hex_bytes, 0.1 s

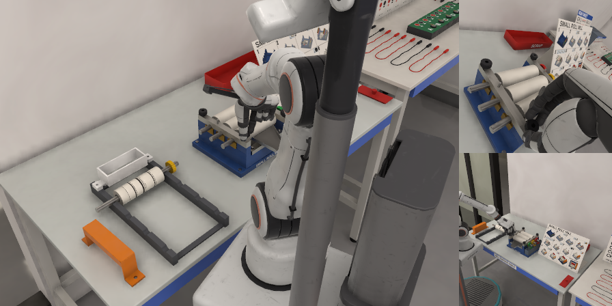R 45 807 1106, -9 99 7, 26 -4 96, 18, tips 21 47 176, 33 85 178, 8 87 177, -15 61 79, -31 59 72. Base. Camera 1762, 0 63 78, 100 0 0

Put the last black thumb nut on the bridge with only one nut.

8018028257F07EC7FFFA9800800800800800800800800800800800800800800800800800800
